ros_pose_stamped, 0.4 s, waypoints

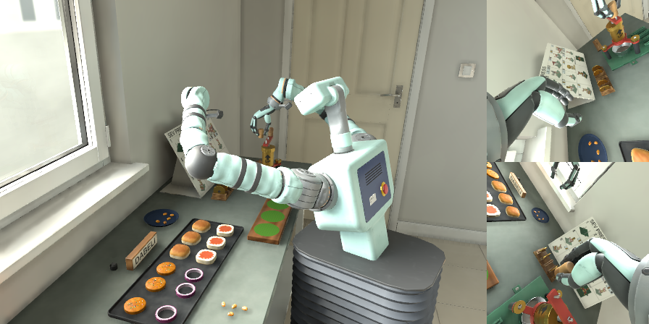R 490 -90 1071, -1 0 -100, 77 64 0, 14, tips 12 24 104, 18 51 106, 3 52 105. L 553 193 1090, 0 0 -100, -70 71 0, 29, tips 13 -18 105, 18 -60 106, 3 -61 105. Base. Camera -375 1162 1531, 56 -74 -36, -79 -61 1
right_pose: {position: {x: 0.4904, y: -0.0900, z: 1.0708}, orientation: {x: -0.425, y: -0.905, z: 0.000, w: 0.003}}
right_gripper: {position: 0.0145}
right_thumb: {thumb_x: 0.0122, thumb_y: 0.0240, thumb_z: 0.1040}
right_index: {index_x: 0.0177, index_y: 0.0505, index_z: 0.1057}
right_middle: {middle_x: 0.0031, middle_y: 0.0516, middle_z: 0.1049}
left_pose: {position: {x: 0.5532, y: 0.1927, z: 1.0903}, orientation: {x: -0.381, y: 0.925, z: -0.001, w: 0.001}}
left_gripper: {position: 0.0292}
left_thumb: {thumb_x: 0.0128, thumb_y: -0.0184, thumb_z: 0.1049}
left_index: {index_x: 0.0178, index_y: -0.0599, index_z: 0.1058}
left_middle: {middle_x: 0.0033, middle_y: -0.0605, middle_z: 0.1049}
base: {forward: 0.0000, left: 0.0000, turn_left: 0.000}

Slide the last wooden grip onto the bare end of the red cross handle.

right_pose: {position: {x: 0.4894, y: -0.0882, z: 1.0710}, orientation: {x: -0.425, y: -0.905, z: 0.001, w: 0.003}}
right_gripper: {position: 0.0000}
right_thumb: {thumb_x: 0.0132, thumb_y: 0.0340, thumb_z: 0.1020}
right_index: {index_x: 0.0177, index_y: 0.0415, index_z: 0.1027}
right_middle: {middle_x: 0.0036, middle_y: 0.0478, middle_z: 0.1031}
left_pose: {position: {x: 0.5524, y: 0.1949, z: 1.0903}, orientation: {x: -0.381, y: 0.925, z: -0.003, w: 0.001}}
left_gripper: {position: 0.0293}
left_thumb: {thumb_x: 0.0130, thumb_y: -0.0184, thumb_z: 0.1049}
left_index: {index_x: 0.0179, index_y: -0.0598, index_z: 0.1058}
left_middle: {middle_x: 0.0033, middle_y: -0.0602, middle_z: 0.1053}
base: {forward: 0.0039, left: -0.0187, turn_left: -0.052}
